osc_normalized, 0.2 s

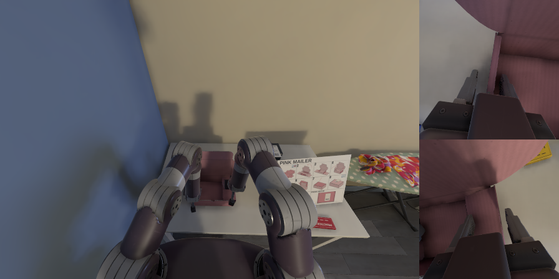R 470 -117 861, 48 0 -88, 0 -100 0, 64. L 467 117 808, 56 13 -82, 0 -99 -16, 46. Base. Camera 23 1 1653, 73 1 -69, 2 -100 0

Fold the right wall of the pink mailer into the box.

[-0.004, -0.002, -0.112, 0.000, -0.058, 0.009, -0.01, 0.000, 0.000, 0.000, 0.000, 0.000, 0.000, 0.03, 0.000, 0.000, 0.000]
